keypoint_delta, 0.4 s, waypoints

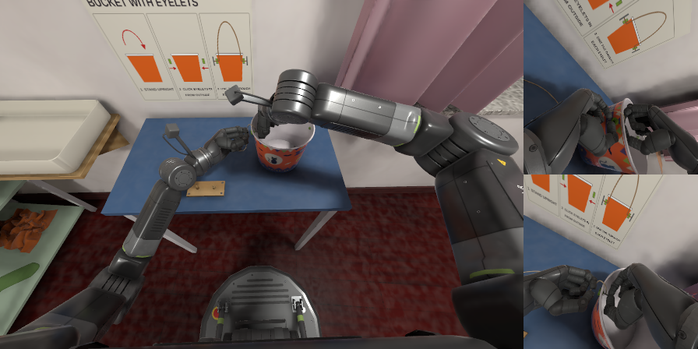R -4 374 384, -21 98 2, -4 -3 100, 0, tips 17 39 107, 19 52 108, 7 44 67, -10 41 60, -22 40 54. L -31 374 378, 98 -8 19, 15 -32 -94, 0, tips 17 -36 106, 18 -59 108, 6 -43 74, -10 -40 66, -22 -39 59. Base. Head -2 47. Camera 490, 0 84 54, 100 -1 0

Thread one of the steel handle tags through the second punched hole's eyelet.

R498500500500500500500500500t500502499i500498498m500500500r500500499l501500499 L502500502500500500500500500t500500500i500501500m500500500r500500500l500500500 B500500500 E500499
